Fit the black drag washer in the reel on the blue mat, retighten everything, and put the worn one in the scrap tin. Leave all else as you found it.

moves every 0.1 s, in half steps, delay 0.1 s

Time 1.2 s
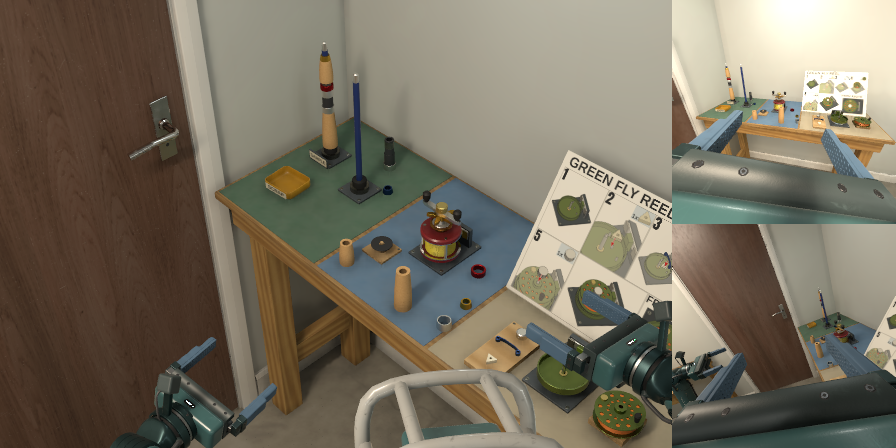C541 R569742475437507577577514562110e643800419 L456769480559506580578522441110e438837417

hold
R500496500 L500496500
R500488500e500488500 L500488500e500488500
R500476500e500476498 L500476500e502474498
R500464500e500464498 L500464500e502464498
R500454500e500456502 L500454500e498456502
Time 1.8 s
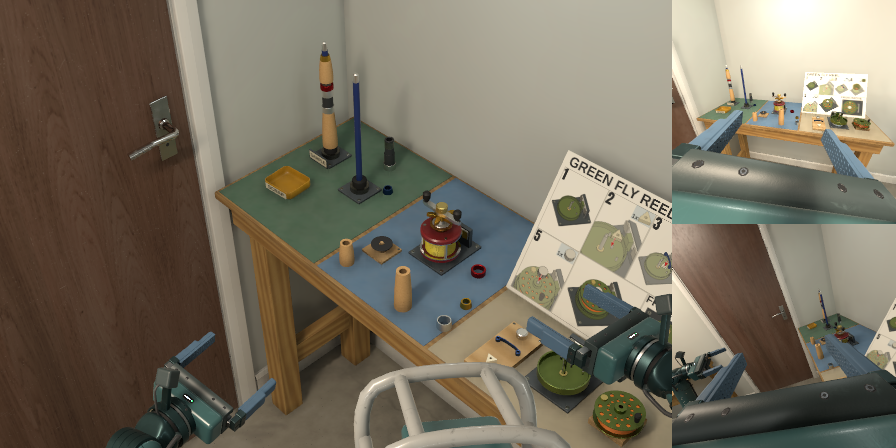C541 R569738475437507577577514562110e643797419 L456765480559506580578522441110e438835417

R500446500e500446508 L500446500e492448508
R500450500e500450504 L500452500e494454504
R500458500e500458500 L500458500e498458500
R500460500e500460500 L500460500e502460500
R500458500e500458500 L500458500e500458502
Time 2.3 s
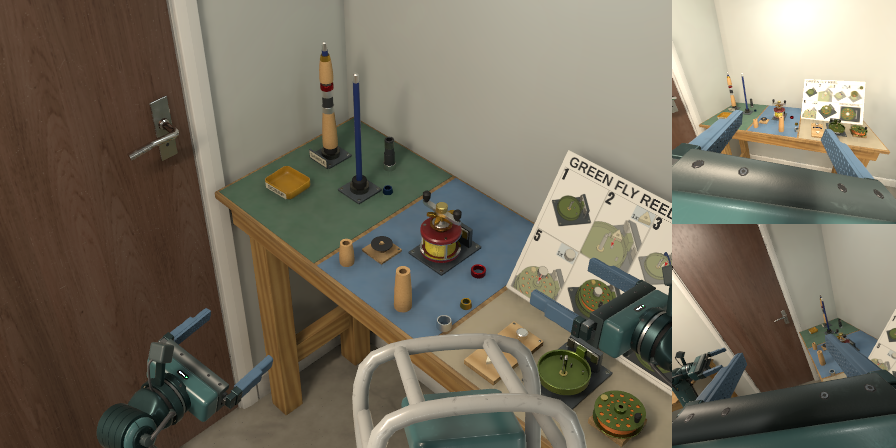C541 R569725475437507577577514562110e643784420 L456753480559506580578522441110e437822418

R500458500e500458500 L500458500e498458502
R500460500e500460500 L500460500e500460500
R500462500e500462500 L500462500e502462498
R500460500e500460500 L500460500e500460498
R500460500e500460500 L500460500e500460498
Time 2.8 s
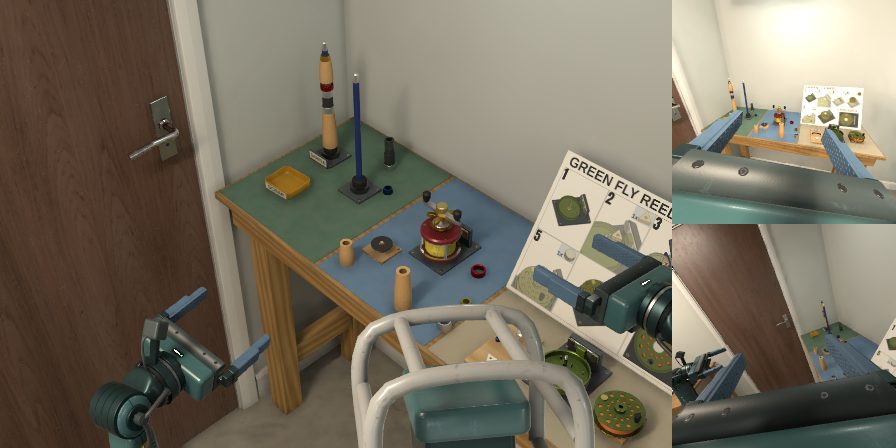C541 R569714475437507577577514562110e643773420 L456742480559506580578522441110e437811418

R500460500e500460500 L500460500e500460500
R500460500e500460500 L500460500e502460500
R500462500e500462498 L500460500e502460500
R500460500e500460498 L500460500e502460498
R500466500e500466494 L500466500e506464494
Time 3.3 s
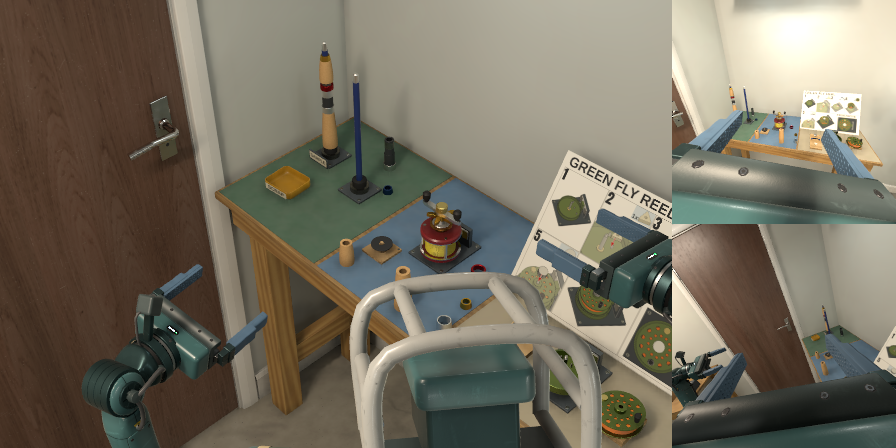C541 R569703475437507577577514562110e643762420 L456731480559506580578522441110e437800418

R500478500e500476492 L500478500e511474491
R500488500 L500488500e506486494
hold
L500500500
R500500500
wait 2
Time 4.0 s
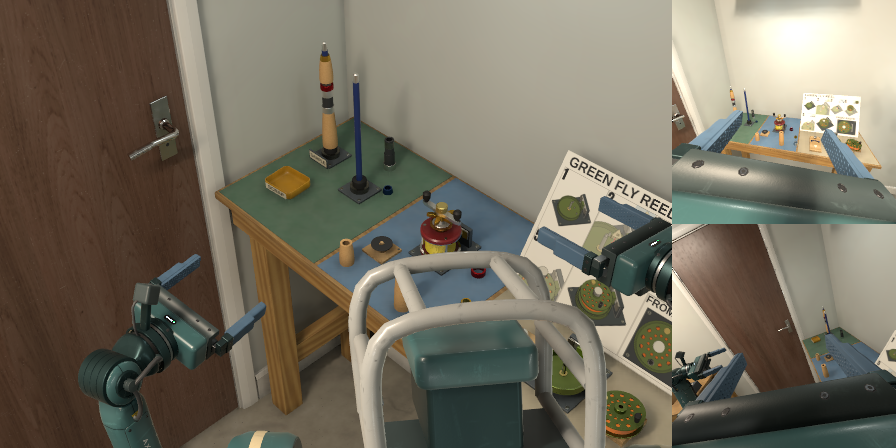C541 R569699475437507577577514562110e643757419 L456727480559506580578522441110e439795416

B501501499
B503504496
B505507493
B508510490
B510513487
B512516484
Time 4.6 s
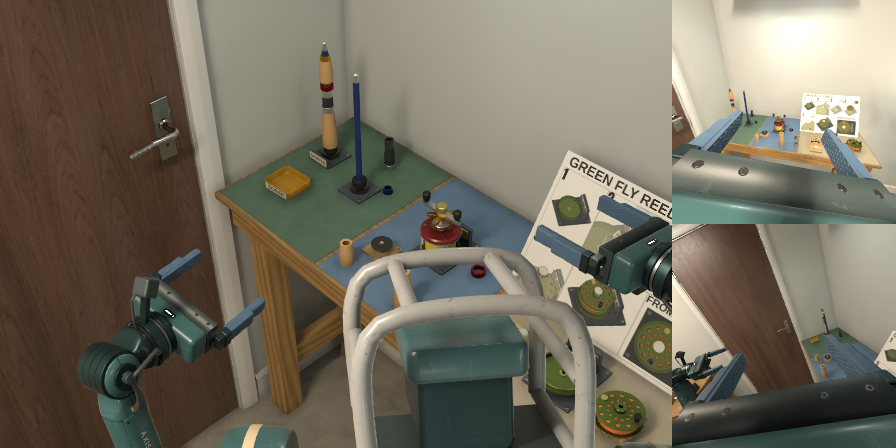C541 R568699476438507578578514561110e642757419 L456727483561506579577522440110e437795420

B514518481
B517521478
B519524476
B521526473
B522528471
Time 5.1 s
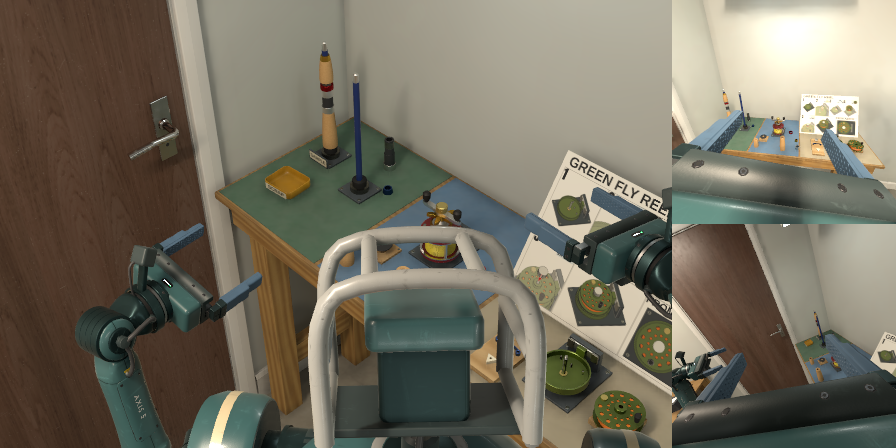C541 R566699481444507583583514555110e635757419 L455727497567506574572522434110e431795436

B524530469
B526532467
B527533465
B528535464
B530536462
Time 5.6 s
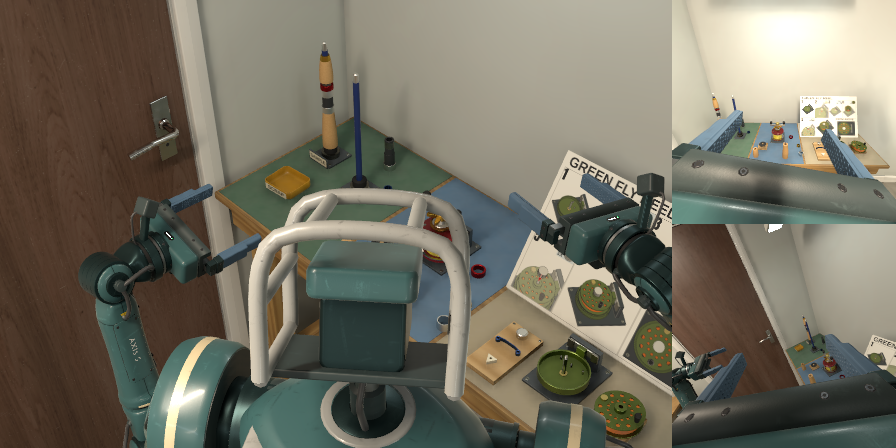C541 R564699491454507589588514544110e625757421 L455727520575506566563522426110e424795461

B531537461
B531538460
B531538460
B532539459
B532539459
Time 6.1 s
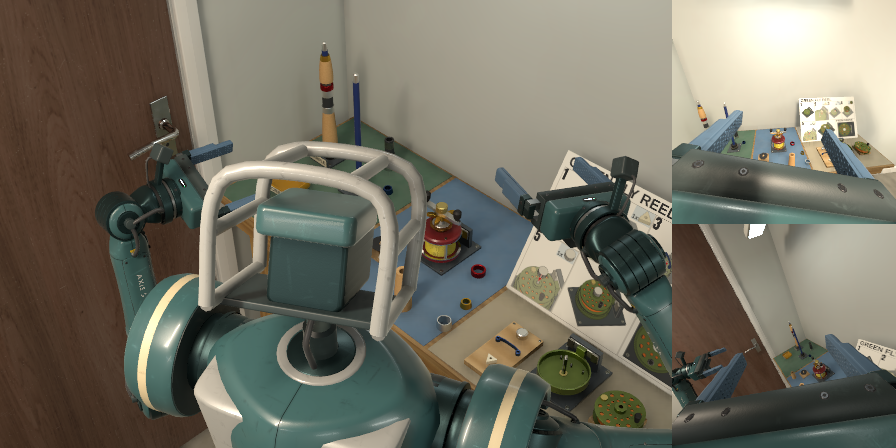C541 R563699502468507594594514531110e613757424 L459727547584506554552522417110e420795494

B531539460
B531538460
B531537461
B530537461
B529536462
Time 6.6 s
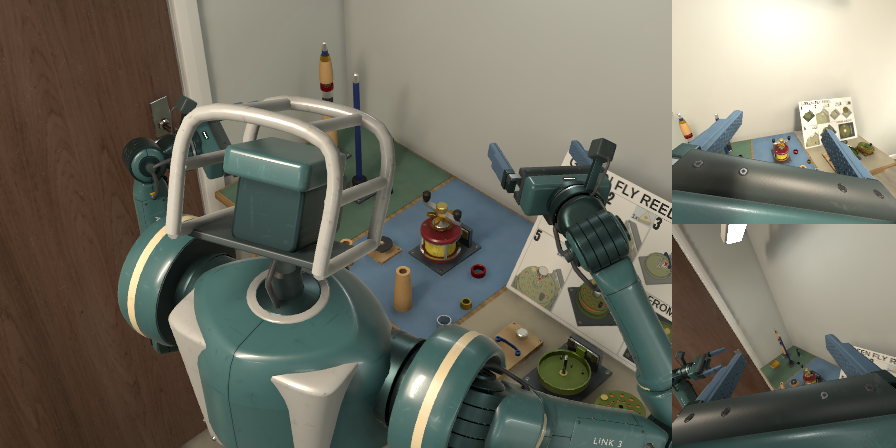C541 R563699514482507598598514516110e601757429 L468727574591506541539522411110e421795527

B528534465
L500498498 B527533466
B525531468
B523529470
B521527472
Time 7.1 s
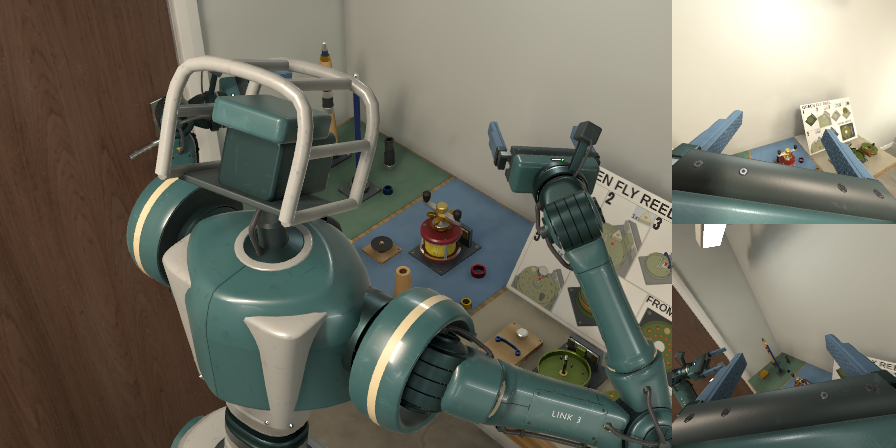C541 R565699525496507600599514503110e592757435 L479727596596506529527522406110e426795556

B519525474
B518523476
B516520480
B514517483
B511514485
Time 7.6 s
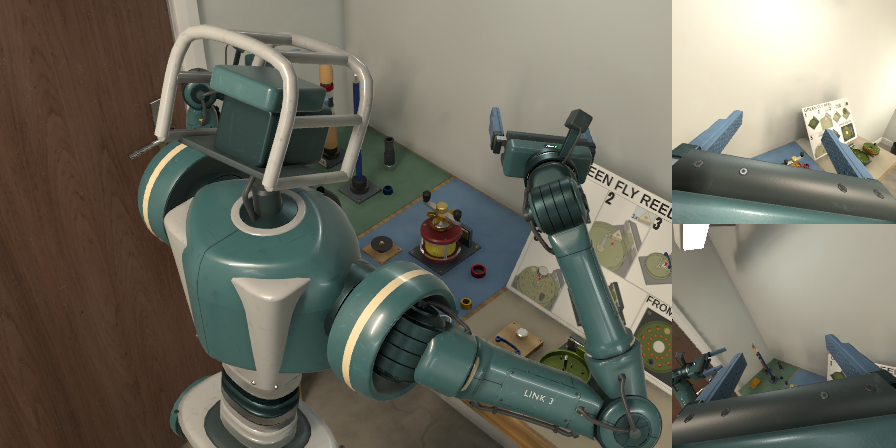C541 R567699532505507600599514494110e585757440 L488727611598506520518522404110e432795576

B509511488
B506508492
B504505495
hold
hold
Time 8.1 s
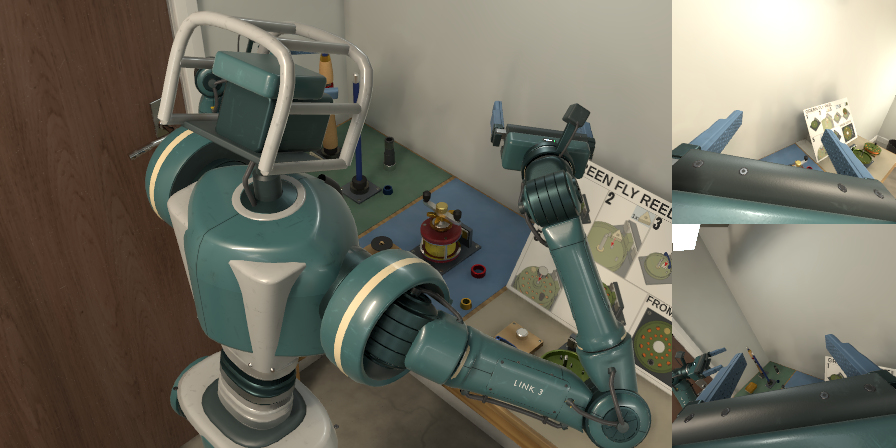C541 R569699535509507599598514490110e583757443 L492727617599506516514522403110e435795585

hold
hold
hold
hold
L504500498500502500500
L512498495500504502500
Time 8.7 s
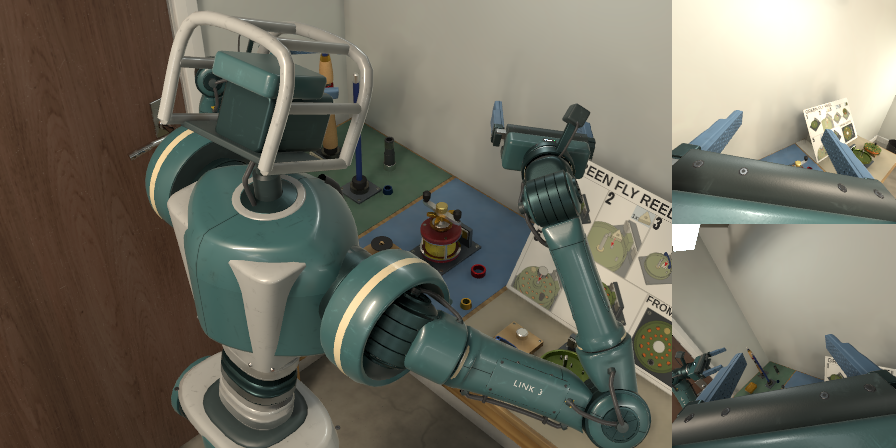C541 R569699535509507599598514490110e583757443 L492727617599506516514522403110e435795585

L521496491500506504500
L529496488502510504500
L539496484502512506500
L545494481502514508500e521484525
L551496475501516510500
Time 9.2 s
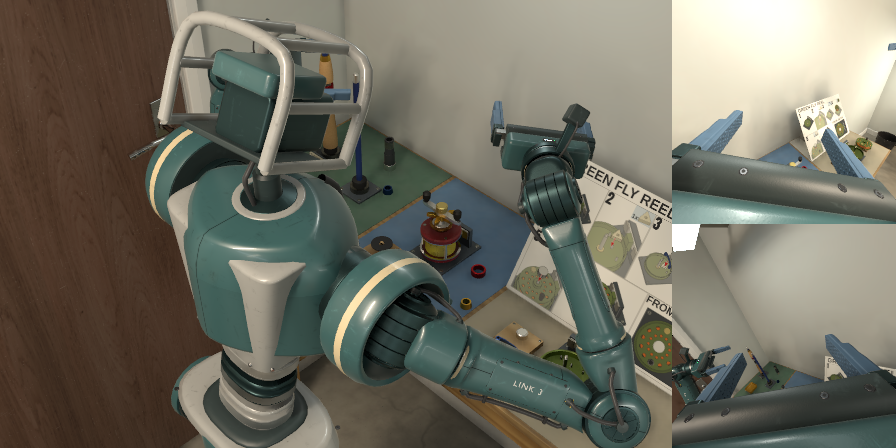C541 R569699535509507599598514490110e583757443 L500726614599510507505523403110e436792588

L558498469503518512500
L560502465505518514500
L562504461505518518500
L562510459507518520500
L562516459509518523500e520462537
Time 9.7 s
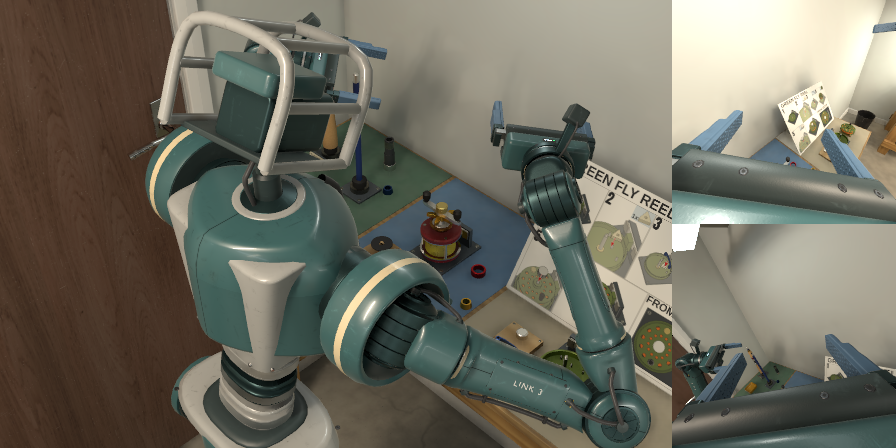C541 R569699535509507599598514490110e583757443 L516726605597524492485526405110e442785597

L560524459509516525500e518458535
L556530459510512529500e516454537
L552538463512510531500e516452535
L546546469514508531500e512452533
L539552476514506533500e510450531
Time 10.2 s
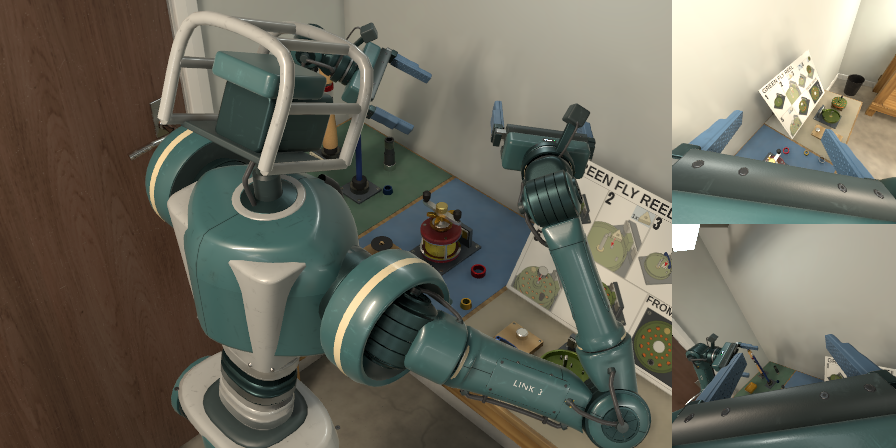C541 R569699535509507599598514490110e583757443 L532734594586549484466529410110e447774606

L533556486514502533500e508450529
L524560495516500533500e507450526
L516562503518498533500e505452524
L509562513518494531500e501452522
L503560520516492529500e497456520
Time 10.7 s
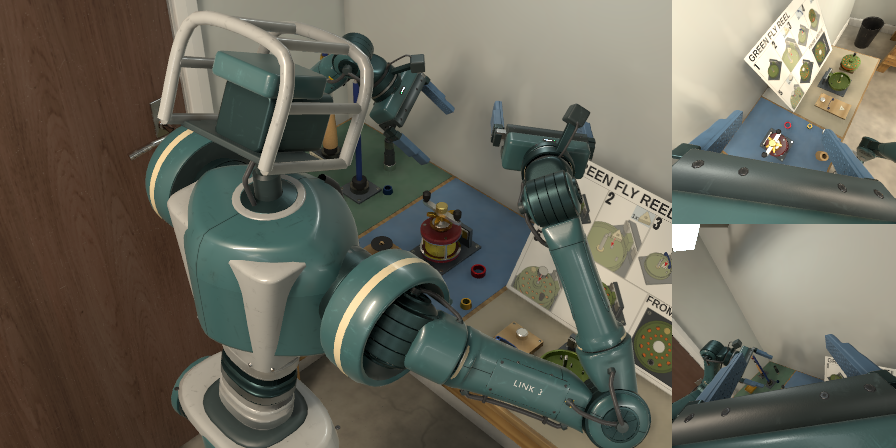C541 R569699535509507599598514490110e583757443 L539750592566575493457530415110e450761614

L497556526517490527500e495458518
L492552530517490525500e497460514
L488548533515490523500e495464512
L486542533513490521500e495468510
L484536533513490519500e496472508
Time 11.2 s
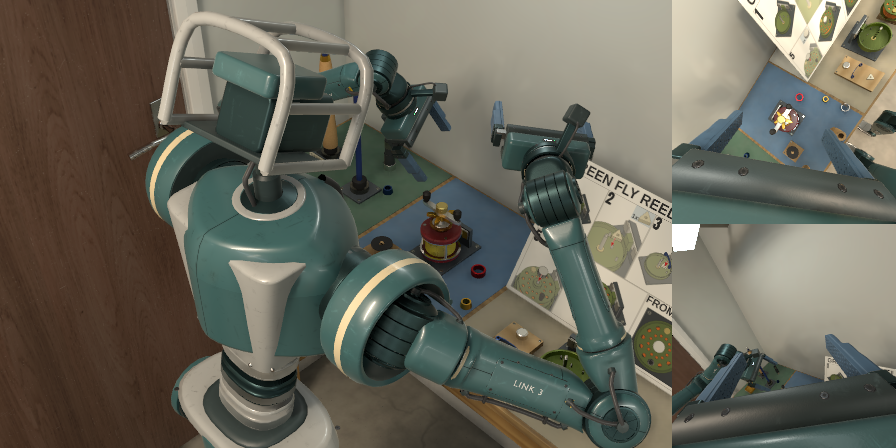C541 R569699535509507599598514490110e583757443 L538764600547588511458533416110e449750618

L484530531511492515500e496474506
L485524525509492513500e494482506
L489518521508494508500e496486504
L493510516506496506500e500490502
L496506508
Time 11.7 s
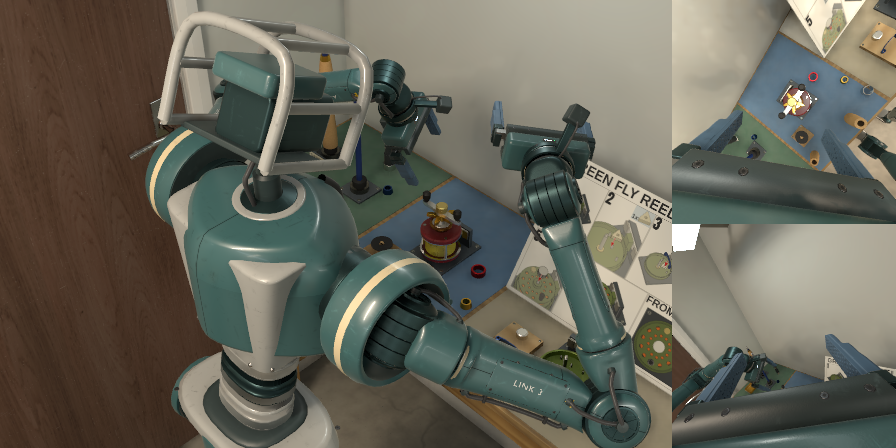C541 R569699535509507599598514490110e583757443 L534771607535591522460536416110e447744620

hold
hold
L500500500500502502460
L502506500504518508460
L506514500509538515460
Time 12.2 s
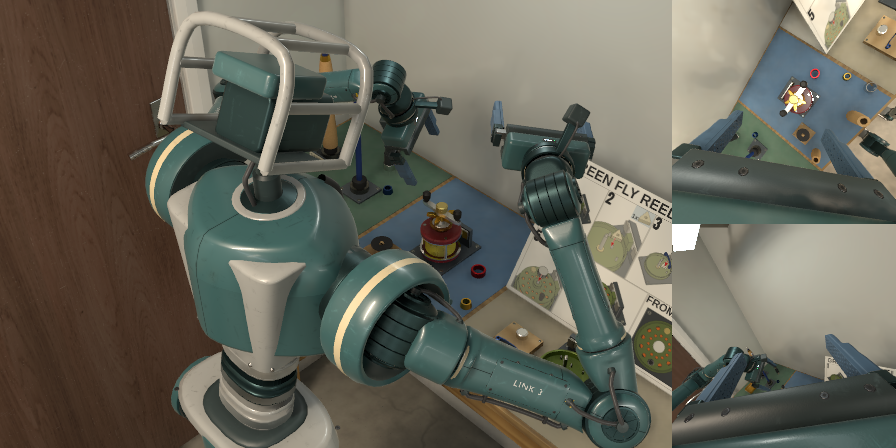C541 R569699535509507599598514490110e583757443 L534772608533592522458535417105e447743620

L510522501513556519460
L512526501515568523460
L512528503515576525460
L512528503513578525460
L512528503511580525467
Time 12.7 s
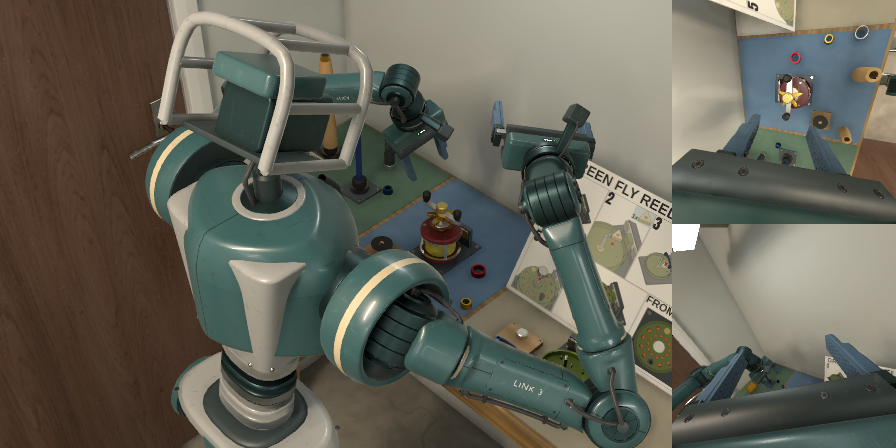C541 R569699535509507599598514490110e583757443 L536778608526595517413530460060e451742620

L510530503509580523500
L512530501507580522500
L512528501507580520500
L512528501505582518500
L510528503503582518500
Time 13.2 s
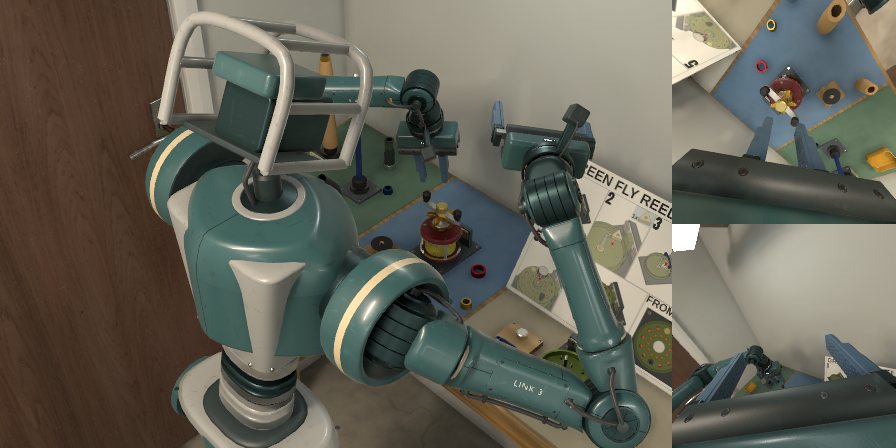C541 R569699535509507599598514490110e583757443 L540786609515598510406511532031e458741618

L512528503499582516500
L512528503499582516500
L512528501497582514500
L510526501495578512500
L508520502496562508500
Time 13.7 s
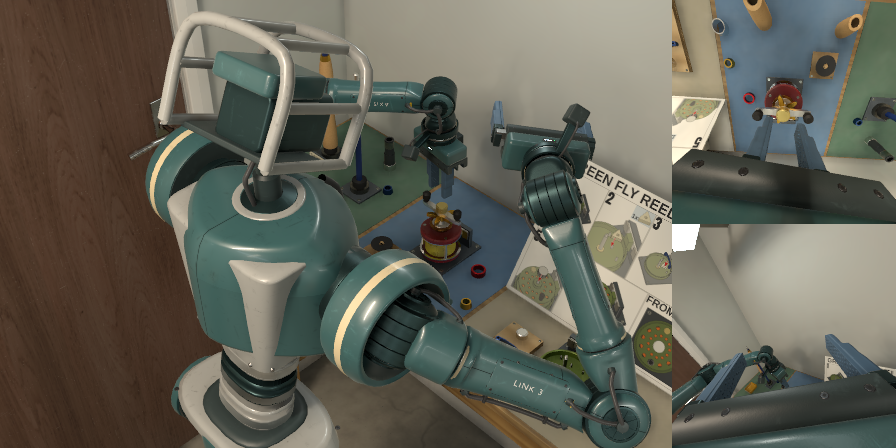C541 R569699535509507599598514490110e583757443 L543794609504600502453500588031e465741616

L506514502498544506500
L504508500498524504500
hold
hold
hold
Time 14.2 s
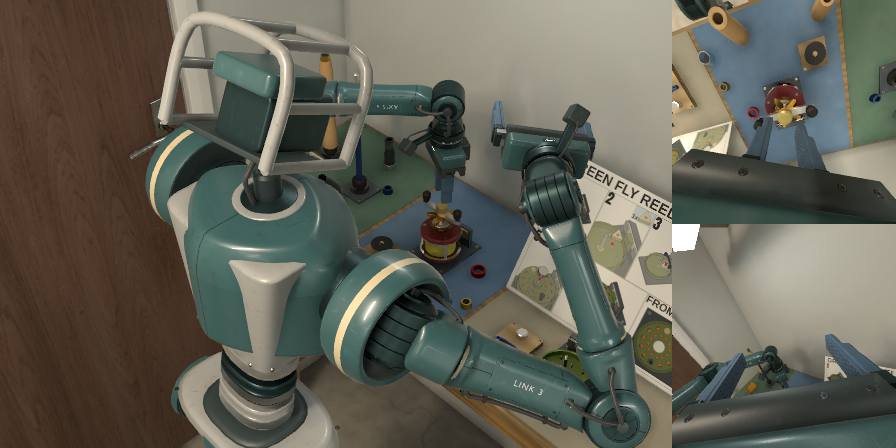C541 R569699535509507599598514490110e583757443 L544796609500600499479501598031e469742614

L498518502
L496538502
L496542500
L498534500
L500520500
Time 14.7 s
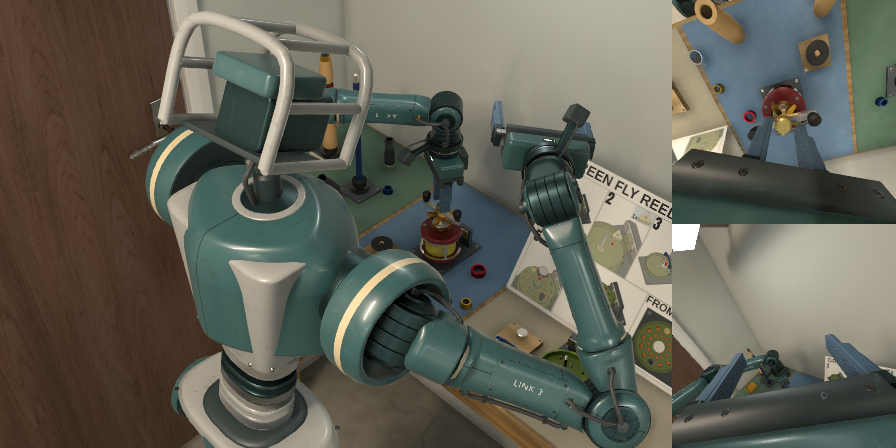C541 R569699535509507599598514490110e583757443 L543802610500600499479500598031e468744614

hold
hold
hold
L500500500500500500469
hold
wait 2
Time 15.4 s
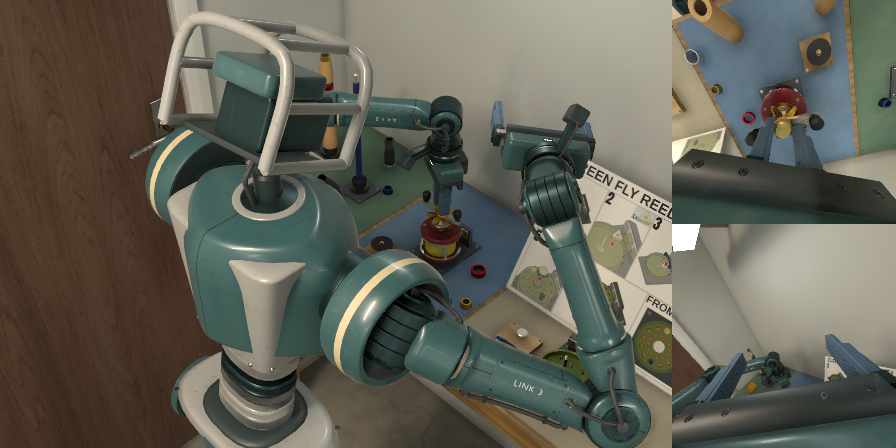C541 R569699535509507599598514490110e583757443 L543805609500600499479501598023e468745613

hold
hold
L500500500502474500500
L500500500502430500500
L500500500502398500500
L500500502502390502500
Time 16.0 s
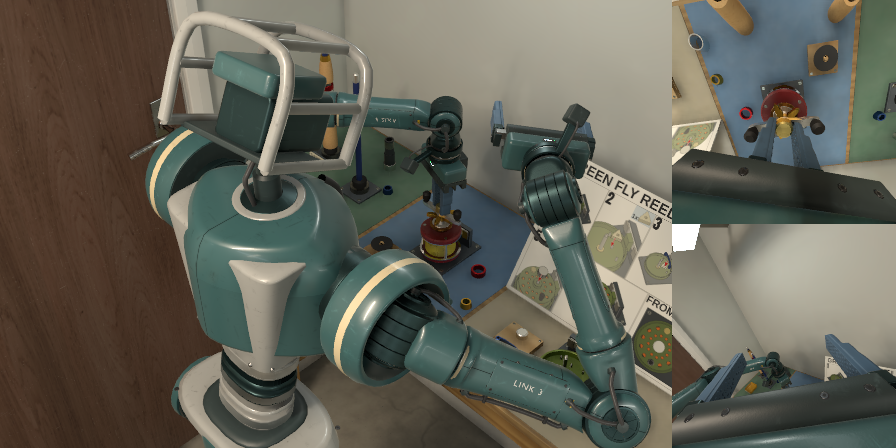C541 R569699535509507599598514490110e583757443 L543805609500600500456500590022e468746613

L500500502502388502500
L500500502502386502500
L498500502502388502500
L498500502502388502500
L498500502502386502500
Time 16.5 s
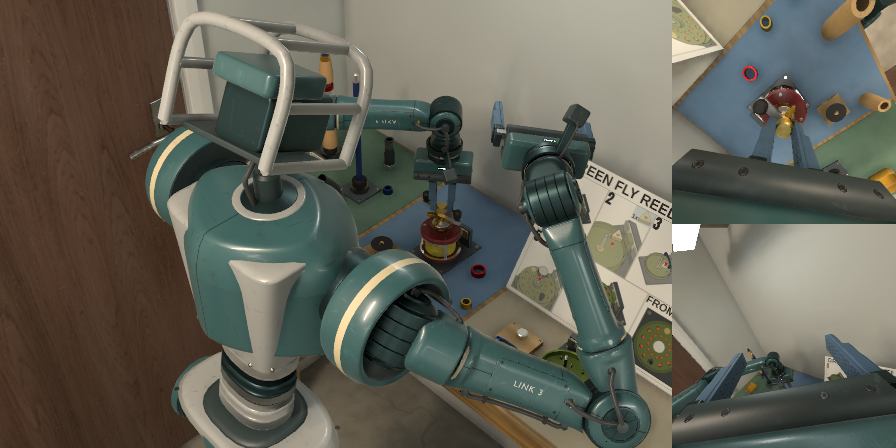C541 R569699535509507599598514490110e583757443 L544805609500600499400501509022e468748613

L498500502502386504500
L498500502502386504500
L498500502502388502500
L496500502502388502500e500518494
L496500502502388502500
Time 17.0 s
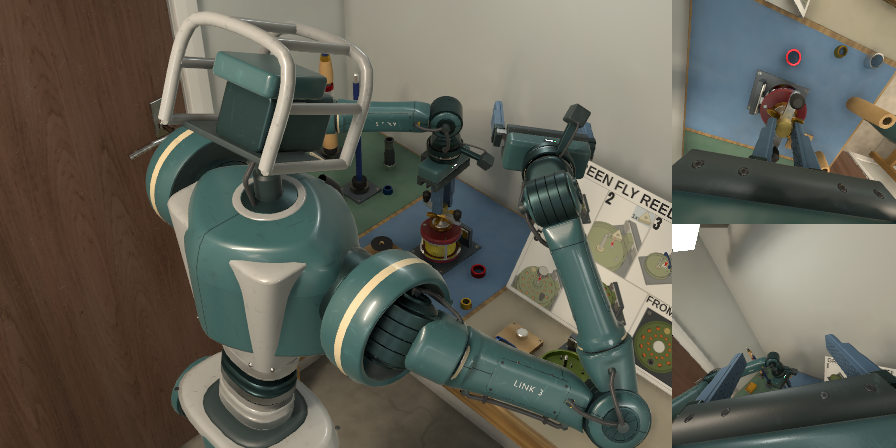C541 R569699535509507599598514490110e583757443 L544805609501600500443500418022e468750612

L496500500500386502500
L496500500500386502500
L496500500500388504500
L496500500500388504500
L496500500502388504500
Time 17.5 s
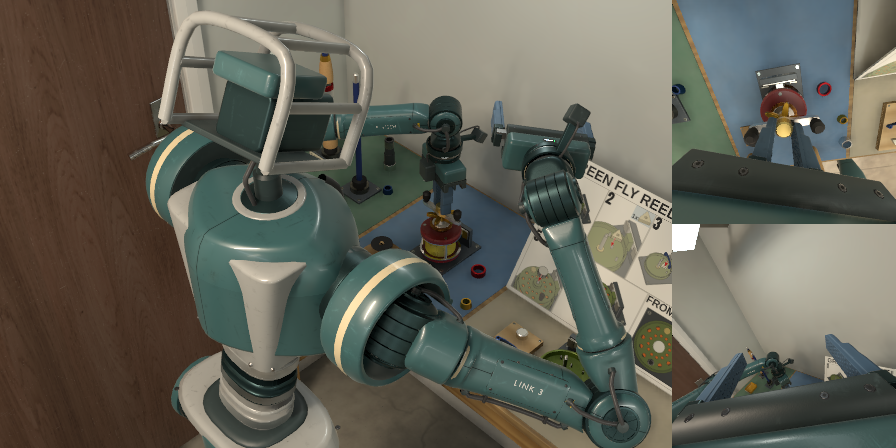C541 R569699535509507599598514490110e583757443 L544805610501600500542499409022e468754611

L496500498502388504500
L496500498502386502500
L496500498502386502500
L496500498500386504500
L498500498500388504500
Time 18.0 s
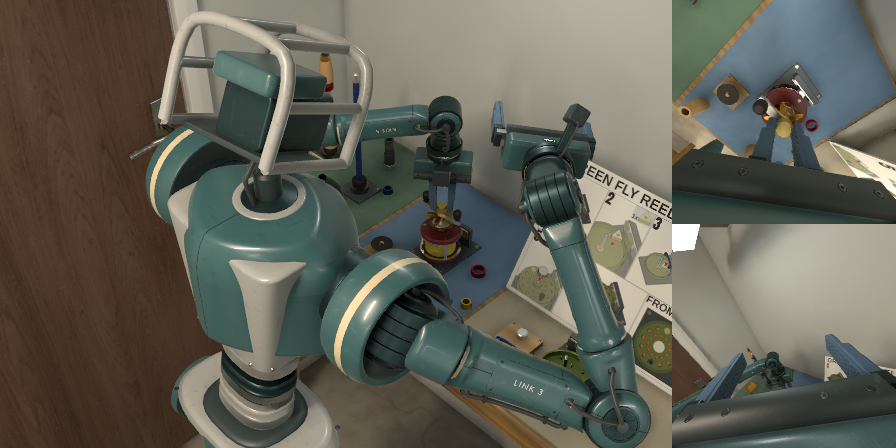C541 R569699535509507599598514490110e583757443 L544805610501600500600499491022e468758609

L498500498500388502500e505522486
L498500498500386502500
L498500498500412502500
L498500498500458502500
hold
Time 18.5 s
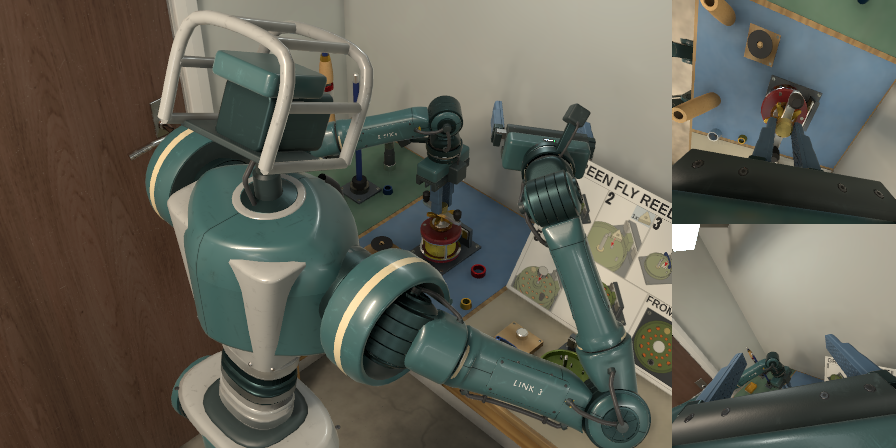C541 R569699535509507599598514490110e583757443 L543805610500600500563500578022e469763606

hold
L500500498500500502510
L500500498500500502508
hold
hold
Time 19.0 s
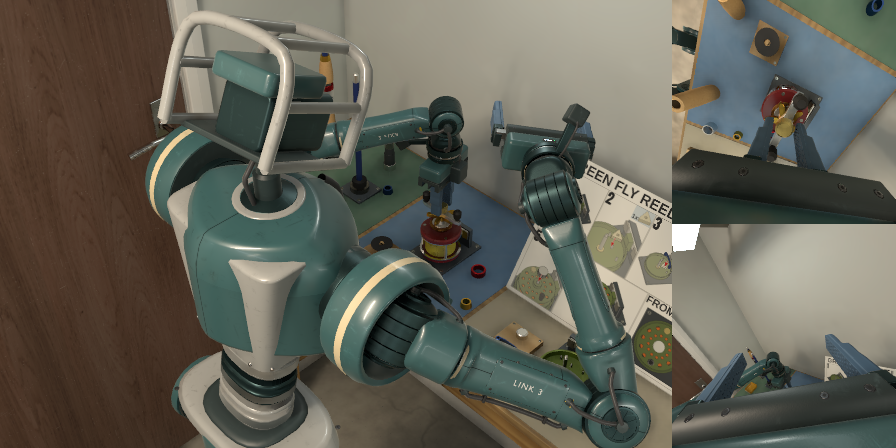C541 R569699535509507599598514490110e583757443 L543805610500600500559500581030e469763606

L500500500498508500500
L500500500498548498500
L500500500500588498500
L500500500500608498500
L500500500498612500500
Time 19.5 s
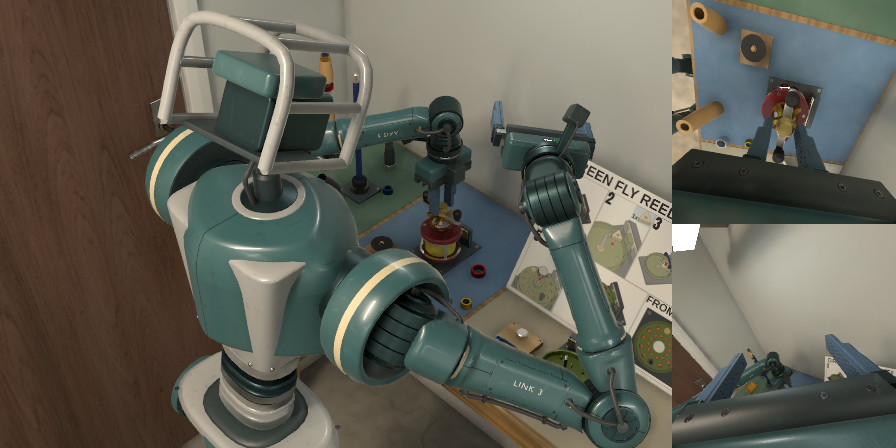C541 R569699535509507599598514490110e583757443 L543805610500600500582500557030e469761607

L500500500498614500500
L500500502498614498500
L500500500498612498500
L500498500500612498500
L500500500500614498500
